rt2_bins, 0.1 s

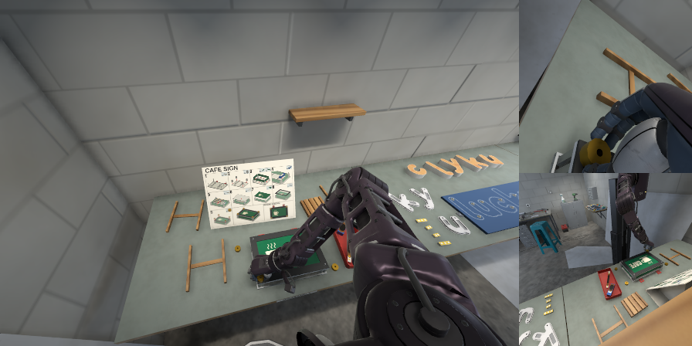R 329 -149 898, 0 2 -100, 56 83 1, 19, tips 11 20 105, 20 52 105, 5 52 104, -8 36 48, -18 35 43. Base. Head -28 42. Camera 126 -43 1605, 66 -34 -67, -47 -89 0

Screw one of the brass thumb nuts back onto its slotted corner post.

0 128 127 128 127 128 83 242 129 129 128 128 129 128 128 129 129 127 129 127 128 128 128 128 128 128 128 128
